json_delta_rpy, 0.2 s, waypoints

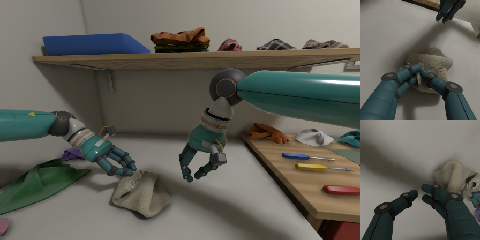R 471 -19 849, 9 25 -97, -19 96 23, 6, tips 0 -12 145, 12 11 147, -12 11 147. L 505 181 822, 0 -76 -65, -98 -13 15, 0, tips 0 8 145, 12 -5 147, -12 -7 147. Base. Head 3 17. Camera 202 5 1085, 95 5 -30, 5 -100 0

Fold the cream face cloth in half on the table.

{"right": {"position": {"x": -0.2, "y": 40.2, "z": -28.0}, "rotation": {"roll": 1.0, "pitch": 0.0, "yaw": 3.0}, "thumb": {"thumb_x": 0.0, "thumb_y": -0.8, "thumb_z": -0.2}, "index": {"index_x": 0.0, "index_y": 0.3, "index_z": 0.1}, "middle": {"middle_x": 0.0, "middle_y": -0.1, "middle_z": 0.2}}, "left": {"position": {"x": -0.2, "y": 1.6, "z": 3.6}, "rotation": {"roll": 2.2, "pitch": 1.4, "yaw": 1.6}, "thumb": {"thumb_x": 0.0, "thumb_y": -32.6, "thumb_z": -22.7}, "index": {"index_x": 0.0, "index_y": 25.8, "index_z": -15.9}, "middle": {"middle_x": 0.0, "middle_y": 28.4, "middle_z": -16.1}}, "base": {"forward": 0.1, "left": 0.1, "turn_left": 0.0}, "head": {"pan": 0.1, "tilt": 0.1}}
